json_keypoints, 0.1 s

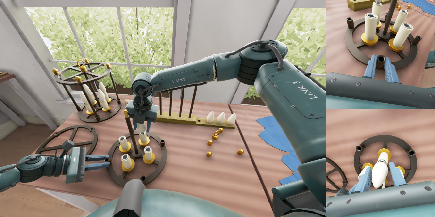R 453 3 120, 4 14 -99, -33 -93 -14, 43. L 383 163 33, 16 -85 -50, -98 -18 0, 20. Base. Camera 112 -17 514, 74 -16 -66, -21 -98 0
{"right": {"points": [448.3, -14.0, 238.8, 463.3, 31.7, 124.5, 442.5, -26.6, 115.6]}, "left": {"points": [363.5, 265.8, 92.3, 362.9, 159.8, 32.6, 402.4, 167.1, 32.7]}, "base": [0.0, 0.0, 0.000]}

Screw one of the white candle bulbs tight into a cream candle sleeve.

{"right": {"points": [456.4, -15.2, 238.6, 448.7, 32.3, 124.6, 456.9, -27.0, 115.4]}, "left": {"points": [363.1, 265.4, 92.4, 365.2, 159.9, 32.6, 400.1, 166.5, 32.7]}, "base": [0.2, 0.0, 0.000]}
